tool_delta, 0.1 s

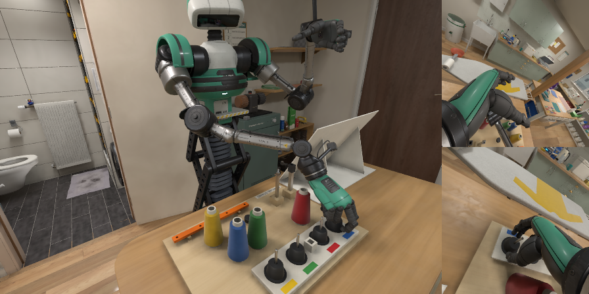R 304 414 476, 13 99 8, 46 1 -89, 43, tips 15 17 125, 24 76 125, 6 75 125, -10 40 61, -21 39 55. L 262 -67 629, -69 29 -66, -70 -4 71, 96, tips 15 12 123, 21 -106 124, 4 -106 125, -13 -107 122, -28 -104 102. Base. Camera 464, -2 36 93, 100 5 0

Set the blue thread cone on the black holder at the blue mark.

R500499482500500500512t500494500i500506500m500507500r500500501l500500502 L500500500 B500500500
